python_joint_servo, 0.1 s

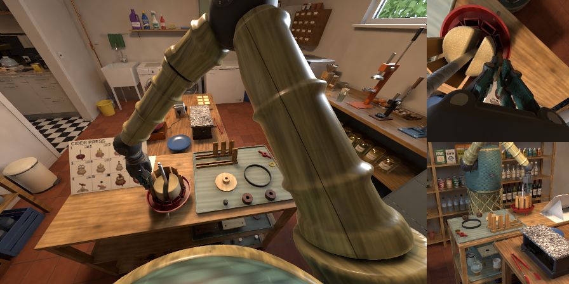R joints 132 -9 50 107 -46 -43 62, 546 228 191, 0 0 -100, -32 95 0, 8. Torso joints 664. Base. Head -8 40. Camera 135 -12 742, 76 -11 -64, -14 -99 0
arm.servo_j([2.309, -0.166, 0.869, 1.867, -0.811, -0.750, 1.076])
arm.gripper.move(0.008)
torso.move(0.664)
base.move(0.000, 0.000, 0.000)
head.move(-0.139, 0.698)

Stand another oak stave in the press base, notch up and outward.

arm.servo_j([2.302, -0.170, 0.864, 1.866, -0.812, -0.743, 1.076])
arm.gripper.move(0.000)
head.move(-0.137, 0.698)
